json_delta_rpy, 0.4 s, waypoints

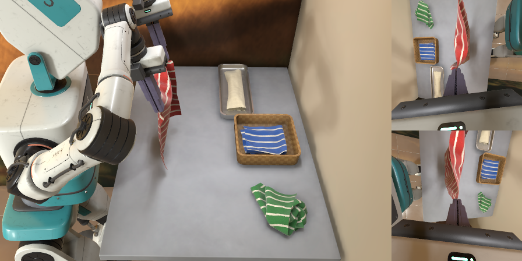R 340 -47 296, 27 0 -96, 95 -18 27, 2. L 366 182 306, 25 -13 -96, -97 -6 -25, 2. Base. Camera 357 -829 938, 8 72 -68, 99 -10 0

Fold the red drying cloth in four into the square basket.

{"right": {"position": {"x": -8.6, "y": 4.6, "z": 8.3}, "rotation": {"roll": -3.9, "pitch": 1.7, "yaw": 2.7}, "grip": 0.00}, "left": {"position": {"x": -8.4, "y": 5.2, "z": -12.0}, "rotation": {"roll": -0.1, "pitch": -1.1, "yaw": -7.5}}, "base": {"forward": -0.2, "left": -0.3, "turn_left": 0.0}}
